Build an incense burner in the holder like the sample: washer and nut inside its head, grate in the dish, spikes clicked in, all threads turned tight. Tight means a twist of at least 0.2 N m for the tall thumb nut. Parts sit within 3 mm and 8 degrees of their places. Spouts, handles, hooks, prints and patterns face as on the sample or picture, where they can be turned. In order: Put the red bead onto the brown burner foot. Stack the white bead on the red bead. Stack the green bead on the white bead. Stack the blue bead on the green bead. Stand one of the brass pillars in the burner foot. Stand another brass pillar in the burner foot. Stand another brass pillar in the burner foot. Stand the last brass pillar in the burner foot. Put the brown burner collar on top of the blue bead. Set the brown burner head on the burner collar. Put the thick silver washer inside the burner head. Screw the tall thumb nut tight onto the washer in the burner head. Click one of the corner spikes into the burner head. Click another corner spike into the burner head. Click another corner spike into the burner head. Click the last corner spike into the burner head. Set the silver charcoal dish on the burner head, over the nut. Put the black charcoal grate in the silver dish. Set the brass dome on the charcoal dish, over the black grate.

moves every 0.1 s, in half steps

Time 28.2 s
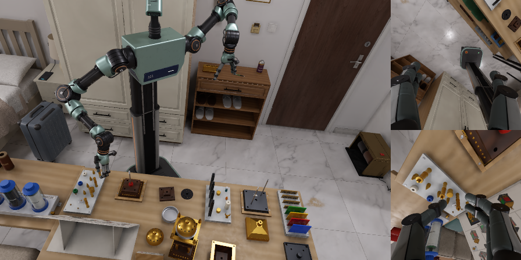C542 R391804487483597481572499430034t500474645i512525647m488525647e347711544 L562698601500600500419500441126t500575645i512426647m488426647e559624679

R414530560504496498500
R414534560504498498500
R414540556504498498500
R413546552504496498500
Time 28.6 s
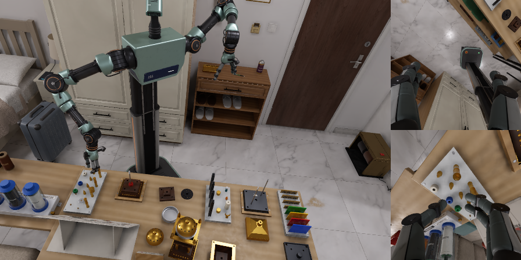C542 R373811500485597483573500432034t500474645i512525647m488525647e340693540 L562698601500600501419500441126t500575645i512426647m488426647e559624679

R422556541504496498500
R435562532502496496500
R460554519502498498500
R481540510502498500500
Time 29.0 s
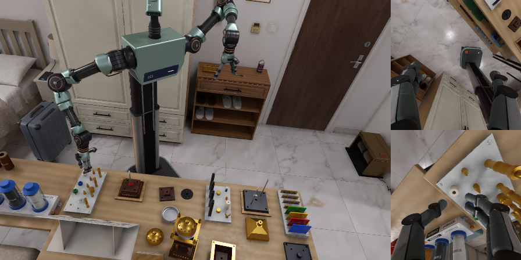C542 R359824507487598485575499434034t500474645i512525647m488525647e340701552 L562698601500600500419500441126t500575645i512426647m488426647e559624679

R496522502
hold
hold
hold
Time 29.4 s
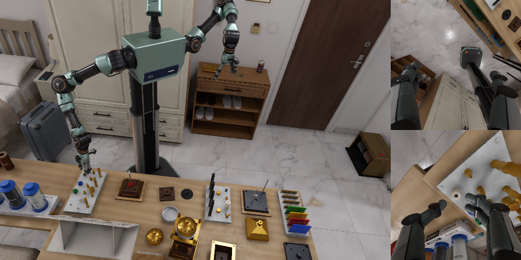C542 R358827507487598485575500434034t500474645i512525647m488525647e341705555 L562698601500600500419500441126t500575645i512426647m488426647e559624679

hold
hold
R500498502
R502498502
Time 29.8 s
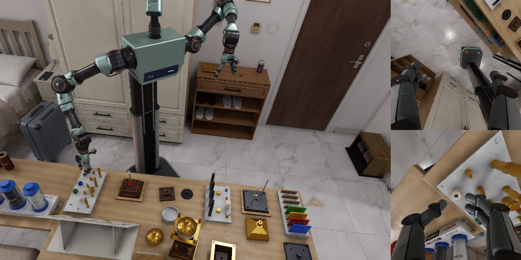C542 R358827507487598485575500434034t500474645i512525647m488525647e341705555 L562698601500600500419500441126t500575645i512426647m488426647e559624679

hold
hold
hold
R500512502
R500526504
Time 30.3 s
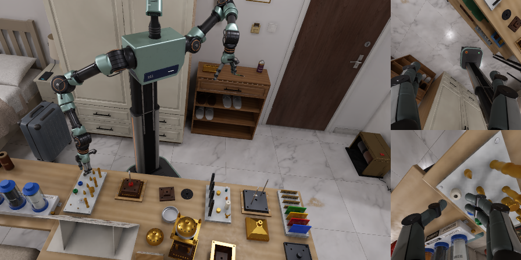C542 R359828507487598485575500434034t500474645i512525647m488525647e341706556 L562698601500600501419500441126t500575645i512426647m488426647e559624679

R500530504
R500528504
R500518502
hold
